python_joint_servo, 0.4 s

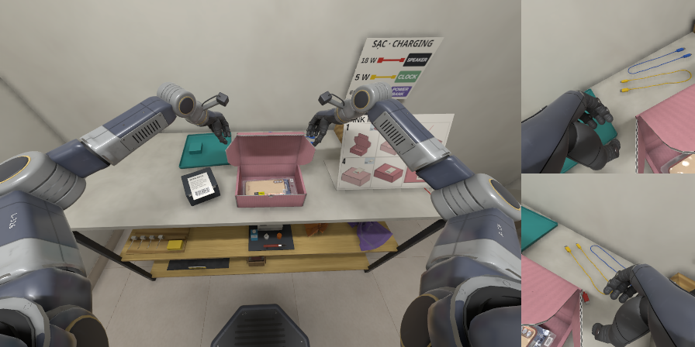R joints 43 83 -67 69 75 -69 24, 651 -220 207, -2 27 -96, 100 7 0, 46, tips 15 16 125, 21 77 125, 4 77 125, -12 78 121, -28 80 109. L joints 32 91 -80 70 78 -61 41, 656 105 207, -2 -28 -96, -100 8 0, 32, tips 16 -30 122, 21 -75 125, 4 -80 125, -13 -79 121, -27 -81 110. Torso joints 587. Base. Camera 114 -3 589, 69 -3 -73, -4 -100 0
right.servo_j([0.743, 1.447, -1.168, 1.208, 1.315, -1.202, 0.420])
right.gripper.move(0.046)
right.move_thumb(0.015, 0.016, 0.125)
right.move_index(0.021, 0.077, 0.125)
right.move_middle(0.004, 0.077, 0.125)
right.move_ring(-0.012, 0.078, 0.121)
right.move_little(-0.028, 0.080, 0.109)
left.servo_j([0.554, 1.591, -1.393, 1.222, 1.356, -1.062, 0.710])
left.gripper.move(0.032)
left.move_thumb(0.016, -0.030, 0.122)
left.move_index(0.021, -0.075, 0.125)
left.move_middle(0.004, -0.080, 0.125)
left.move_ring(-0.013, -0.079, 0.121)
left.move_little(-0.027, -0.081, 0.110)
torso.move(0.587)
base.move(0.000, 0.000, 0.000)

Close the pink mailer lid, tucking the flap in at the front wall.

right.servo_j([0.761, 1.390, -1.157, 1.228, 1.346, -1.165, 0.348])
right.move_index(0.021, 0.078, 0.126)
left.servo_j([0.571, 1.545, -1.390, 1.235, 1.387, -1.015, 0.638])
left.gripper.move(0.046)
left.move_thumb(0.015, -0.016, 0.124)
left.move_index(0.021, -0.077, 0.125)
left.move_middle(0.004, -0.078, 0.125)
left.move_ring(-0.013, -0.078, 0.121)
left.move_little(-0.027, -0.080, 0.109)
torso.move(0.594)
